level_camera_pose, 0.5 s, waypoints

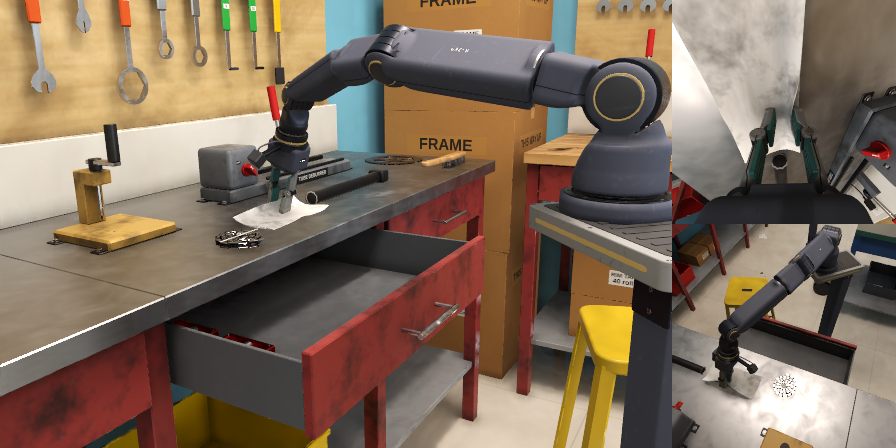R -124 269 1237, -23 94 26, -79 -33 51, 21. Camera 438, -1 25 97, 100 3 0
R469567559477594526421467551021

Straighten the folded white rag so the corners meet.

R469555559478594526426467558036
